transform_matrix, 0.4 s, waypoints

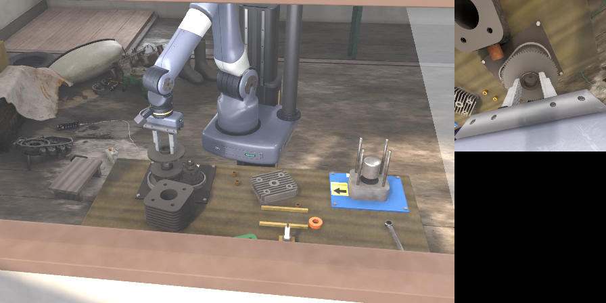R 392 -108 131, 0 0 -100, 0 -100 0, 38. Base. Camera 1474 539 961, -76 -32 -56, -37 93 -2
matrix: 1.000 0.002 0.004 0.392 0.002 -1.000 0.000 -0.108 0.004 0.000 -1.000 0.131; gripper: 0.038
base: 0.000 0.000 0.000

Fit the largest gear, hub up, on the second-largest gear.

matrix: 1.000 0.002 0.002 0.392 0.002 -1.000 -0.003 -0.111 0.002 0.003 -1.000 0.128; gripper: 0.000
